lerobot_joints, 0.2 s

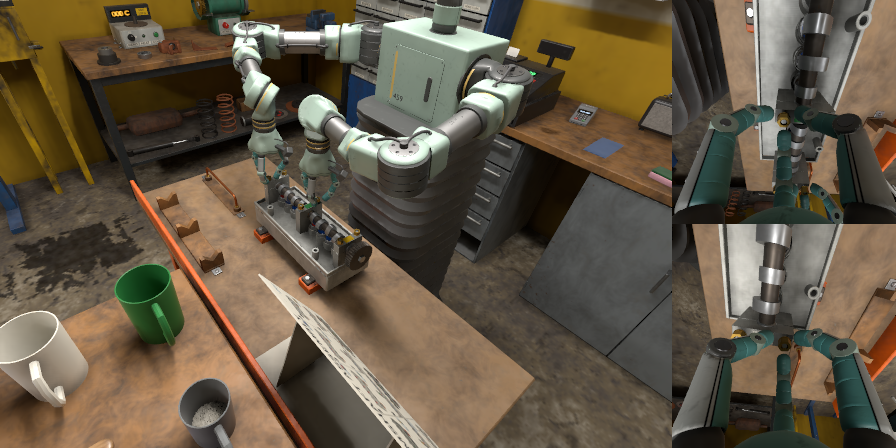R joints 90 43 -102 115 -124 95 -117, 444 -198 180, 0 0 -100, 94 -34 0, 27, tips 0 -22 147, 18 11 147, -19 10 147. L joints 81 10 -92 109 -134 109 98, 391 -32 180, 0 0 -100, 83 56 0, 28, tips 0 22 147, 19 -11 147, -19 -11 147. Torso joints 494. Base. Camera 885 609 780, -50 -57 -65, -77 63 5
{"right_j1.pos": 89.8, "right_j2.pos": 43.3, "right_j3.pos": -101.6, "right_j4.pos": 114.8, "right_j5.pos": -124.1, "right_j6.pos": 95.2, "right_j7.pos": -116.9, "right_grip.pos": 19, "right_thumb_x.pos": 0.0, "right_thumb_y.pos": -22.0, "right_thumb_z.pos": 146.8, "right_index_x.pos": 18.5, "right_index_y.pos": 11.0, "right_index_z.pos": 146.6, "right_middle_x.pos": -18.9, "right_middle_y.pos": 10.4, "right_middle_z.pos": 146.7, "left_j1.pos": 81.5, "left_j2.pos": 9.6, "left_j3.pos": -91.7, "left_j4.pos": 108.7, "left_j5.pos": -134.4, "left_j6.pos": 109.3, "left_j7.pos": 98.4, "left_grip.pos": 20, "left_thumb_x.pos": 0.0, "left_thumb_y.pos": 22.3, "left_thumb_z.pos": 146.6, "left_index_x.pos": 19.2, "left_index_y.pos": -10.8, "left_index_z.pos": 146.7, "left_middle_x.pos": -18.8, "left_middle_y.pos": -10.6, "left_middle_z.pos": 146.7, "t1.pos": 494.3, "forward.pos": 0.0, "left.pos": 0.0, "turn_left.pos": 0.0}

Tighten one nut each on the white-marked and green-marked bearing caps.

{"right_j1.pos": 89.8, "right_j2.pos": 43.3, "right_j3.pos": -101.6, "right_j4.pos": 114.8, "right_j5.pos": -124.1, "right_j6.pos": 95.2, "right_j7.pos": -116.9, "right_grip.pos": 18, "right_thumb_x.pos": 0.0, "right_thumb_y.pos": -19.6, "right_thumb_z.pos": 146.9, "right_index_x.pos": 17.1, "right_index_y.pos": 10.1, "right_index_z.pos": 146.7, "right_middle_x.pos": -17.1, "right_middle_y.pos": 9.5, "right_middle_z.pos": 146.7, "left_j1.pos": 81.4, "left_j2.pos": 9.6, "left_j3.pos": -91.7, "left_j4.pos": 108.7, "left_j5.pos": -134.5, "left_j6.pos": 109.3, "left_j7.pos": 98.6, "left_grip.pos": 19, "left_thumb_x.pos": 0.0, "left_thumb_y.pos": 20.2, "left_thumb_z.pos": 146.6, "left_index_x.pos": 17.3, "left_index_y.pos": -9.9, "left_index_z.pos": 146.8, "left_middle_x.pos": -17.0, "left_middle_y.pos": -9.7, "left_middle_z.pos": 146.8, "t1.pos": 494.3, "forward.pos": 0.1, "left.pos": 0.0, "turn_left.pos": 0.0}
